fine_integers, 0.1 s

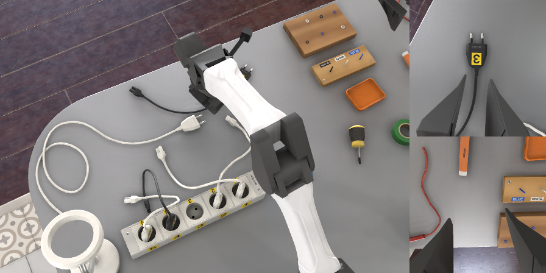R 397 -293 122, 1 3 -100, 4 100 3, 75. L 557 112 54, 9 -41 -91, -99 -8 -7, 32. Camera 142 584 1082, 30 -28 -91, -63 -77 3
39737,-29290,12177,674,31297,455,7500,55718,11180,5438,20861,-19475,5202,3214

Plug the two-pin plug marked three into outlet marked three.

39733,-29295,12177,663,31295,457,7500,55934,10907,3843,20893,-18600,4966,3214
